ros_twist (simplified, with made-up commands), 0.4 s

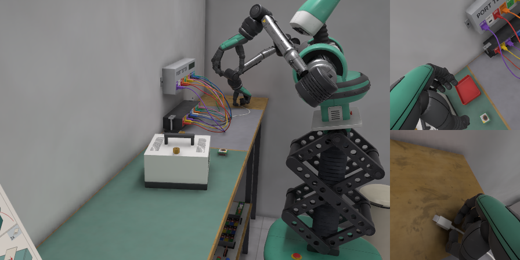R 468 -358 0, 13 -9 -99, -59 -80 -1, 5, tips 18 33 107, 18 61 108, 7 43 74, -10 40 66, -21 39 60. L 373 331 308, 0 0 -100, -100 0 0, 61, tips 15 -9 125, 21 -85 126, 4 -85 125, -12 -86 122, -27 -87 110. Base. Camera 54 1741 538, 29 -91 -30, -95 -31 1

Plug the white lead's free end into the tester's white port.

right_twist: {linear: {x: -0.001, y: 0.000, z: -0.016}, angular: {x: 0.00, y: 0.00, z: 0.00}}
right_gripper: {position: 0.004}
right_thumb: {thumb_x: 0.000, thumb_y: 0.003, thumb_z: -0.001}
right_index: {index_x: 0.000, index_y: -0.005, index_z: -0.001}
right_middle: {middle_x: 0.000, middle_y: 0.000, middle_z: 0.000}
right_ring: {ring_x: 0.000, ring_y: 0.000, ring_z: 0.000}
right_little: {little_x: 0.000, little_y: 0.000, little_z: 0.000}
left_twist: {linear: {x: 0.000, y: 0.000, z: 0.000}, angular: {x: 0.00, y: 0.00, z: 0.00}}
left_gripper: {position: 0.061}
left_thumb: {thumb_x: 0.000, thumb_y: 0.000, thumb_z: 0.000}
left_index: {index_x: 0.000, index_y: 0.000, index_z: 0.000}
left_middle: {middle_x: 0.000, middle_y: 0.000, middle_z: 0.000}
left_ring: {ring_x: 0.000, ring_y: 0.000, ring_z: 0.000}
left_little: {little_x: 0.000, little_y: 0.000, little_z: 0.000}
cmd_vel: {linear: {x: 0.000, y: 0.000}, angular: {z: 0.000}}
